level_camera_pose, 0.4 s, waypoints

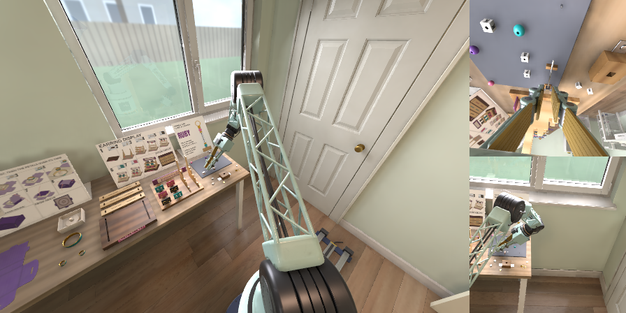R -189 733 856, -55 71 -45, 63 0 -78, 18. Base. Camera 790, 0 60 80, 100 0 0
R453683464445571455563500422018 B500500500

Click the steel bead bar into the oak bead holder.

R453688464444570456562500422018
